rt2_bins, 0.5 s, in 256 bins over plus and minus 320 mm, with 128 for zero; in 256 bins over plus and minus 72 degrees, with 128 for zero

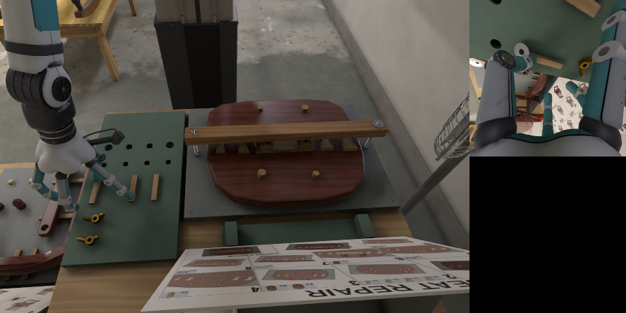R 604 -244 888, 18 -11 -98, 83 -52 21, 72, tips 0 -43 147, 111 -36 131, 26 36 147, -26 36 147, -113 -36 129. Base. Camera 958 70 1435, -61 4 -79, 6 100 1

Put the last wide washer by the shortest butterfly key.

0 123 130 128 128 128 128 138 128 128 128 128 128 128 128 128 128 128 128 128 128 128 128 128 128 128
